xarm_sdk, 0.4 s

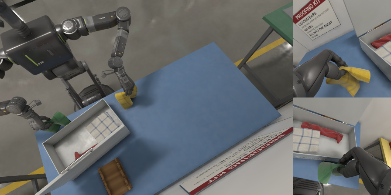R 395 -164 1038, -17 21 -96, 96 -18 -21, 0, tips 14 33 125, 24 49 125, 6 48 126, -10 42 58, -22 41 53. L 445 345 1013, 19 -14 -97, -96 -22 -15, 0, tips 16 -36 125, 25 -49 125, 6 -49 125, -10 -42 59, -22 -41 54. Base. Camera 929 303 2019, -36 13 -92, 48 88 -6
right.set_servo_cartesian([394.6, -163.7, 1038.3, -167.9, -9.8, 77.5])
right.set_gripper_position(2)
right.move_thumb(14.3, 33.3, 125.0)
right.move_index(24.0, 48.9, 125.0)
right.move_middle(5.9, 48.1, 126.3)
right.move_ring(-9.9, 42.1, 58.2)
right.move_little(-21.7, 40.6, 52.7)
left.set_servo_cartesian([444.8, 345.3, 1012.7, -171.0, -10.0, -78.7])
left.set_gripper_position(0)
left.move_thumb(15.7, -35.7, 124.6)
left.move_index(25.3, -48.5, 125.1)
left.move_middle(6.4, -48.8, 125.3)
left.move_ring(-9.8, -42.3, 59.0)
left.move_little(-21.7, -40.8, 53.5)
base.move(0.0, 0.0, 0.0)

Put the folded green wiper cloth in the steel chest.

right.set_servo_cartesian([394.2, -163.7, 1038.5, -167.9, -9.9, 77.5])
right.set_gripper_position(0)
right.move_thumb(15.8, 42.1, 122.8)
right.move_index(22.4, 44.1, 123.0)
right.move_middle(5.5, 43.6, 123.8)
right.move_little(-21.4, 40.6, 52.8)
left.set_servo_cartesian([425.3, 344.6, 990.7, -166.4, -10.0, -79.5])
left.set_gripper_position(4)
left.move_thumb(15.6, -43.6, 122.4)
left.move_index(22.8, -43.3, 123.1)
left.move_middle(6.0, -45.3, 123.4)
left.move_ring(-9.9, -42.4, 59.0)
left.move_little(-21.4, -40.8, 53.6)
base.move(0.0, 0.1, 0.0)
